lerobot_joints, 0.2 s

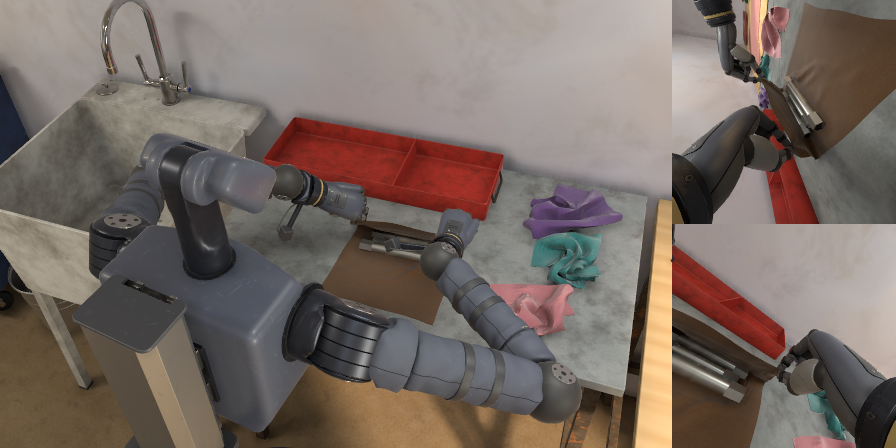R joints 44 60 -58 127 8 -57 69, 557 -204 87, 50 7 -86, 86 12 50, 0, tips 13 43 122, 17 52 124, 7 45 63, -10 43 56, -22 42 51. L joints 66 37 -76 117 40 -55 -13, 537 19 80, 65 7 -76, -10 99 0, 0, tips 15 -40 123, 17 -54 124, 7 -45 63, -10 -44 55, -22 -42 50. Torso joints 608. Base. Camera -472 -558 1141, 62 39 -68, 48 -87 -6
{"right_j1.pos": 43.6, "right_j2.pos": 60.4, "right_j3.pos": -58.5, "right_j4.pos": 127.3, "right_j5.pos": 7.5, "right_j6.pos": -57.3, "right_j7.pos": 68.6, "right_grip.pos": 0, "right_thumb_x.pos": 13.1, "right_thumb_y.pos": 43.3, "right_thumb_z.pos": 122.4, "right_index_x.pos": 17.3, "right_index_y.pos": 51.9, "right_index_z.pos": 124.0, "right_middle_x.pos": 6.6, "right_middle_y.pos": 44.7, "right_middle_z.pos": 63.1, "right_ring_x.pos": -10.0, "right_ring_y.pos": 42.8, "right_ring_z.pos": 55.8, "right_little_x.pos": -22.0, "right_little_y.pos": 41.8, "right_little_z.pos": 50.7, "left_j1.pos": 66.1, "left_j2.pos": 36.7, "left_j3.pos": -75.8, "left_j4.pos": 117.3, "left_j5.pos": 40.5, "left_j6.pos": -55.4, "left_j7.pos": -13.1, "left_grip.pos": 0, "left_thumb_x.pos": 15.2, "left_thumb_y.pos": -40.4, "left_thumb_z.pos": 123.4, "left_index_x.pos": 16.5, "left_index_y.pos": -54.0, "left_index_z.pos": 124.3, "left_middle_x.pos": 6.8, "left_middle_y.pos": -44.8, "left_middle_z.pos": 62.9, "left_ring_x.pos": -10.3, "left_ring_y.pos": -43.6, "left_ring_z.pos": 55.5, "left_little_x.pos": -22.4, "left_little_y.pos": -41.9, "left_little_z.pos": 50.3, "t1.pos": 608.1, "forward.pos": 0.0, "left.pos": 0.0, "turn_left.pos": 0.0}

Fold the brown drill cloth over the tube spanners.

{"right_j1.pos": 40.7, "right_j2.pos": 61.6, "right_j3.pos": -58.3, "right_j4.pos": 129.1, "right_j5.pos": 3.5, "right_j6.pos": -56.9, "right_j7.pos": 70.9, "right_grip.pos": 0, "right_thumb_x.pos": 19.2, "right_thumb_y.pos": 70.5, "right_thumb_z.pos": 108.2, "right_index_x.pos": 22.1, "right_index_y.pos": 25.3, "right_index_z.pos": 108.9, "right_middle_x.pos": 6.6, "right_middle_y.pos": 44.8, "right_middle_z.pos": 63.1, "right_ring_x.pos": -10.5, "right_ring_y.pos": 42.3, "right_ring_z.pos": 56.4, "right_little_x.pos": -21.7, "right_little_y.pos": 41.7, "right_little_z.pos": 50.7, "left_j1.pos": 64.4, "left_j2.pos": 36.7, "left_j3.pos": -76.1, "left_j4.pos": 119.5, "left_j5.pos": 36.4, "left_j6.pos": -56.7, "left_j7.pos": -10.9, "left_grip.pos": 0, "left_thumb_x.pos": 16.4, "left_thumb_y.pos": -52.2, "left_thumb_z.pos": 118.8, "left_index_x.pos": 18.5, "left_index_y.pos": -42.7, "left_index_z.pos": 119.9, "left_middle_x.pos": 6.8, "left_middle_y.pos": -44.8, "left_middle_z.pos": 63.0, "left_ring_x.pos": -10.6, "left_ring_y.pos": -43.0, "left_ring_z.pos": 56.2, "left_little_x.pos": -22.1, "left_little_y.pos": -41.9, "left_little_z.pos": 50.2, "t1.pos": 608.1, "forward.pos": -0.1, "left.pos": 0.0, "turn_left.pos": 0.0}
